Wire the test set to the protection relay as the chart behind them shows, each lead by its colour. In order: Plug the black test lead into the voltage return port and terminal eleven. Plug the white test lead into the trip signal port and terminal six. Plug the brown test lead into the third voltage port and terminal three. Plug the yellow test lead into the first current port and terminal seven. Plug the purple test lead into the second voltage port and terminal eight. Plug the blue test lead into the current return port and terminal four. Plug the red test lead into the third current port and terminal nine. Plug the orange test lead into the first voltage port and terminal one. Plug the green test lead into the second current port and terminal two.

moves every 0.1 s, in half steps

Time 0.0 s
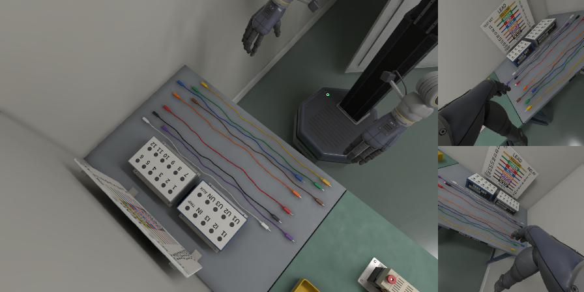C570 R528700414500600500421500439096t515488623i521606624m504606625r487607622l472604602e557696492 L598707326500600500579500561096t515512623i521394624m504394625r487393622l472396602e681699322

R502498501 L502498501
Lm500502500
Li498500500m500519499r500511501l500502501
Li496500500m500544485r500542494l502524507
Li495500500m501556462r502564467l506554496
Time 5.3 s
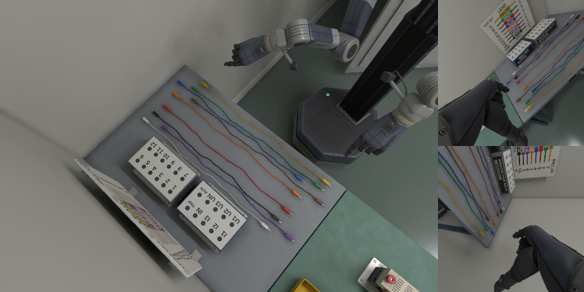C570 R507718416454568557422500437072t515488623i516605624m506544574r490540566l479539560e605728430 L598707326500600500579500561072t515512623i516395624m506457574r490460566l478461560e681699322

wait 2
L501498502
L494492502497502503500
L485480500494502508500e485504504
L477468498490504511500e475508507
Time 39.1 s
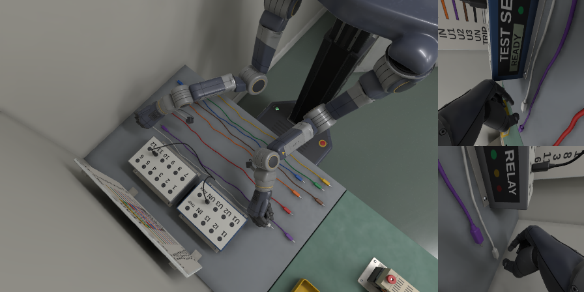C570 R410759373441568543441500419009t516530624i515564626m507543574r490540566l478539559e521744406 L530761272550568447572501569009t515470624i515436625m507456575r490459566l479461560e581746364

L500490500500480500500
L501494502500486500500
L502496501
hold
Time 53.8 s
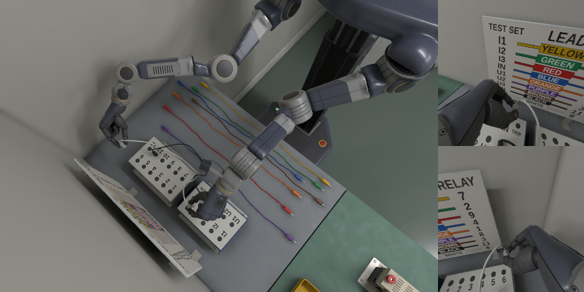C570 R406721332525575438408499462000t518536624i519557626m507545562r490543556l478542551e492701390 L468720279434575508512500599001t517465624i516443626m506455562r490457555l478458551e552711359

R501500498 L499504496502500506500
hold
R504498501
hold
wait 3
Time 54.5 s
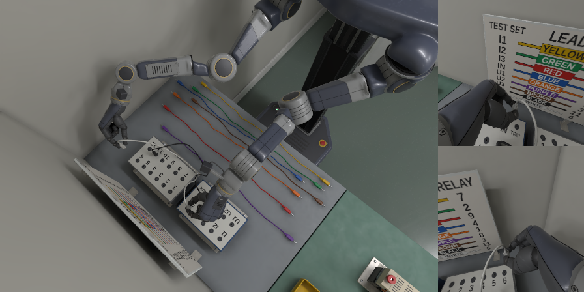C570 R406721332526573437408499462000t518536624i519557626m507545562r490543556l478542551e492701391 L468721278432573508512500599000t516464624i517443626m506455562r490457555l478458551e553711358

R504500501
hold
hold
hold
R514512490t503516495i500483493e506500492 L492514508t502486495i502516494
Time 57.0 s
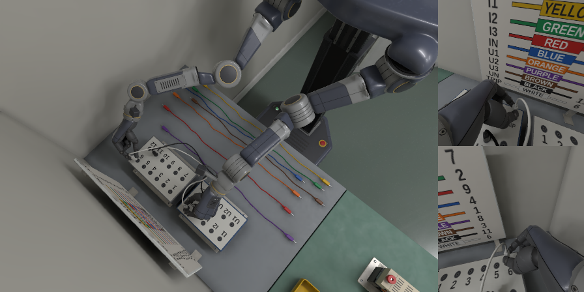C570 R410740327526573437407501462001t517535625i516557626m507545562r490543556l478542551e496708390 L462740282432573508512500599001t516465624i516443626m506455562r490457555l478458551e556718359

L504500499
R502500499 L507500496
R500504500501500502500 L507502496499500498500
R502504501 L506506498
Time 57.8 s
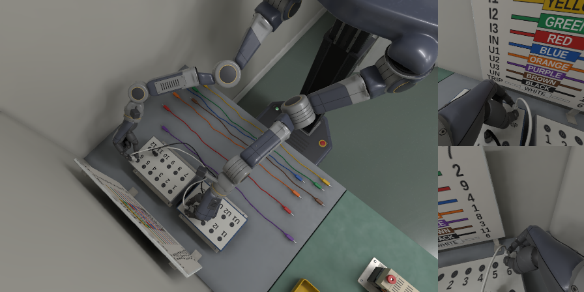C570 R410742327525573437407500462001t515535625i516557626m507545562r490543556l478542551e496709391 L462742281433573508512500599001t516465624i516443626m506455562r490457555l478458551e556718358

R507510502t502515494i503484494 L503508503
R508512500t502518493i503481492 L502508501
R508512500t502521492i504479491 L502508501
Rt502523491i504476490 Lt501485494i502516494
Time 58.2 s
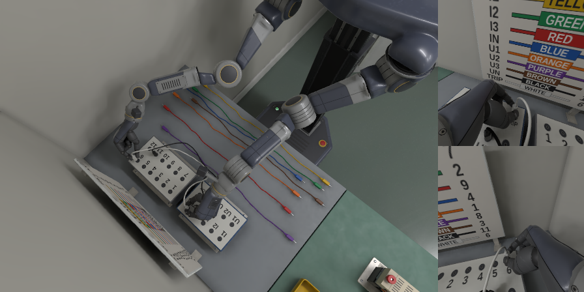C570 R410742327525573436407499463000t516535624i516556626m507545562r490543556l478542551e496710391 L462743281432573508512501599001t517464624i516443626m506455562r490457555l478458551e556719358

Rt503526489i505475488 Lt501482493i503519492
Rt503529487i505472486 Lt502479492i504521491
Lt502477490i504524489
R506508498 Lt502473488i505527487
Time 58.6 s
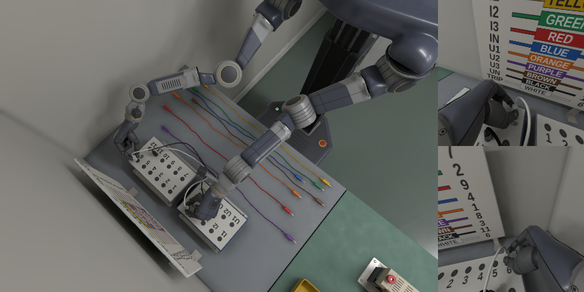C570 R410742327525573436407499463000t516535624i517556626m507545562r490543556l478542551e496710391 L462743281432573508512501599000t517464624i516443626m506455562r490457555l478458551e556719358

R506504498t503528488 L501506502
Li505528486
hold
hold
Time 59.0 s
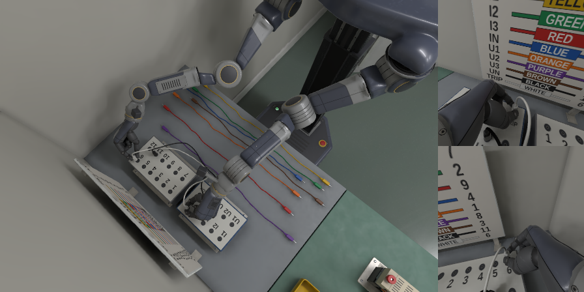C570 R410742327525573437407499463000t516535624i517556626m507545562r490543556l478542551e496710390 L462743281432573508512501599000t517464624i516443626m506455562r490457555l478458551e556719358

R504498501
R504492501500500500500t503527488i504474487
R502488499t503524490i504477489
R504488499t502516495i502485494r500500499
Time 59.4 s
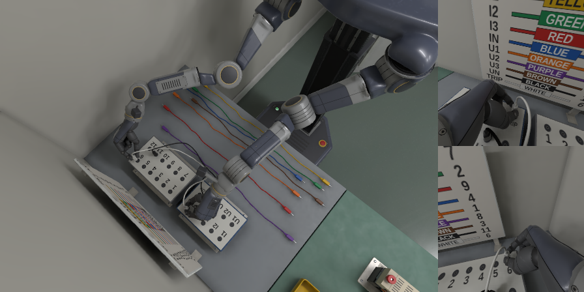C570 R410741327525573437407500463000t515535624i516556626m507545562r490543556l478542551e496710390 L462743281432573508512501599000t517464624i516443626m506455562r490457555l478458551e556719358

Rt502512496i502488496
R502494501t502513496
hold
R502498501
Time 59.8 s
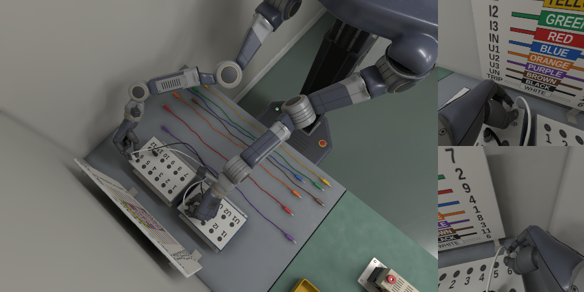C570 R410740327525573437407499463001t515535624i516557626m507545562r490543555l478542551e496709390 L462743281432573508512501599000t517464624i516443626m506455562r490457555l478458551e556719358

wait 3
R504500499
hold
hold
R502498501
hold
R504498501
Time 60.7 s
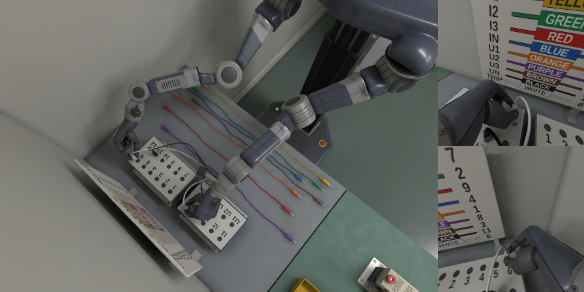C570 R410740327525573437407499463001t515535624i516557626m507545562r490543555l478542551e496709390 L462743281432573508512501599000t517464624i516443626m506455562r490457555l478458551e556719358

R506500498
R508502498 Lt501474488
R506506500
R504510501
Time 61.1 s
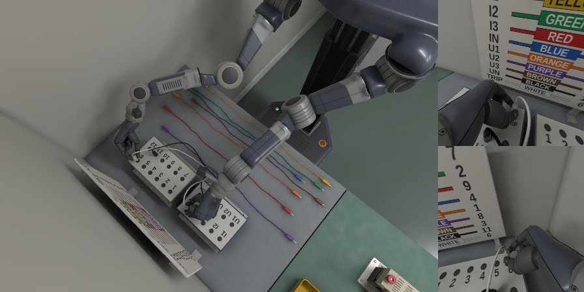C570 R411742327525573437407499463001t515535624i516557626m507545562r490543555l478542551e497710390 L462743281432573508512501599000t516463624i516443626m506455562r490457555l478458551e556719358

R502510501
R502508499
R502508499
R502506501t502514496i502486495
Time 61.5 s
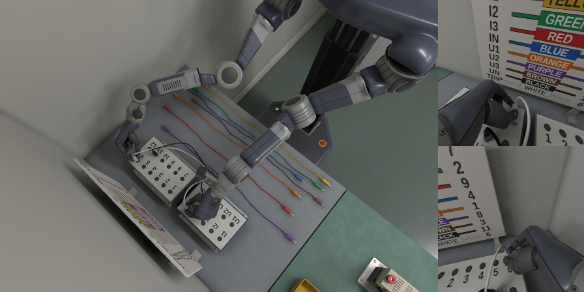C570 R411743327525573436407499463001t516535624i516557626m507545562r490543555l478542551e497710390 L462743281432573508512501599000t516463624i516443626m506455562r490457555l478458551e556719358

Rt502517494i502483493
Rt502519493i503481492
Rt502522492i504479491
Rt503524490i505477490
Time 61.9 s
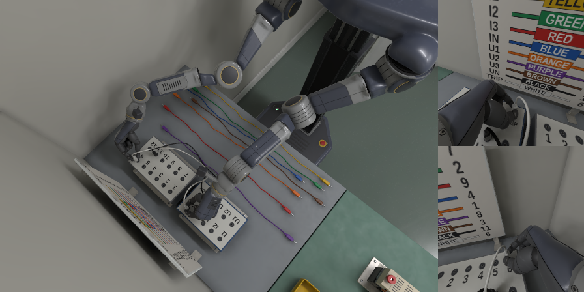C570 R411743327525573436407499463000t516535624i516556626m507545562r490543555l478542551e497711390 L462743281432573508512501599000t516463623i516443626m506455562r490457555l478458551e556719358

R504508499501498502500t504534483i507467482m500500501r500500501 L502508501500502500500t502467483i507535480
R504512501501494504500t505537480i508464479 L501514504498504501500t503466482i508537478
R506518500499492504500t505538480i508463478 L499524504496506499500t503465482
R506526498498492507500 L499530504494508500500
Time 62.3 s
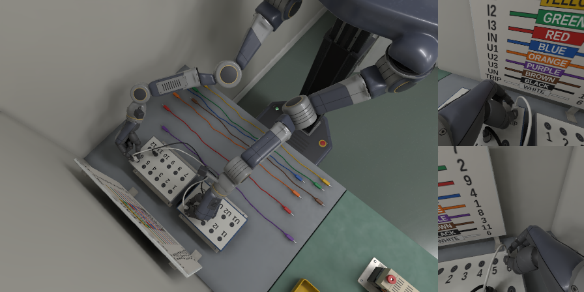C570 R411745327525573436409496459000t517537624i516557626m507545563r490543556l478542551e496711391 L462744281431572507515504599000t516463623i516443626m506455562r490457555l478458551e557720358

R506530498500494506500t504537480m500500499r500500499 L501534504494508500500
R505528497501494502500 L501534504497506497500
Lt503465481i508538477
hold
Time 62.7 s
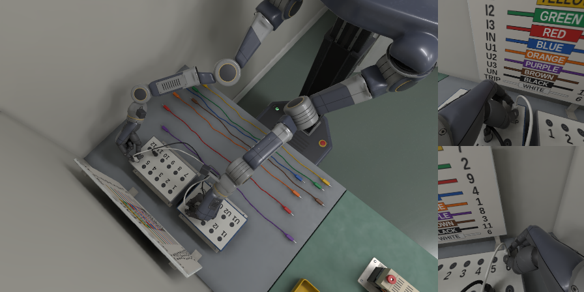C570 R411746327525572436410493457000t518537624i516557626m507545562r490543556l478542551e495711393 L462746281431572507518507598000t518463623i516443626m506455562r490457555l478458551e558721358

hold
hold
hold
R506510498502500499500t501519492i504479491 L502512501501500498500t502468484i507535480m500500501r500501501l500500501e498498507
R504502501501500502500t500501500i500499500 L504502501500500500500t500483493i504520491m500502503r500502504l500500503
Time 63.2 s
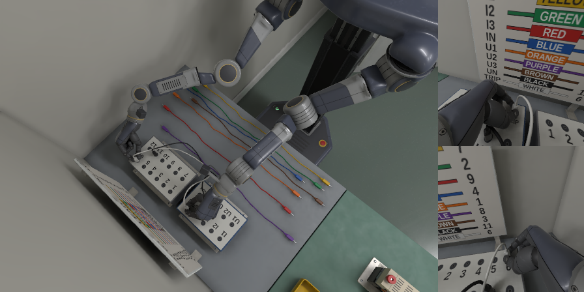C570 R411746327524572436410492457000t517537624i516557626m507545562r490543556l478542551e495712392 L462746281431572507517507598000t517463623i516443626m506455563r490457556l478458551e558721358

R502500501t500499500i500501500 L504500501t498500499i500501498m500502506r500502507l501502506
R503498503t500498500i500503500 L508498500t498507501i499493500m500501510l501502505
R503480510t500498499i500504499 L516480500t497507501i499492500l500501503
R503458518502500501500t499495499i500506499m500500502r500499502l500499501 L525460500499500498500t497506501i499493500r500500502l500500502
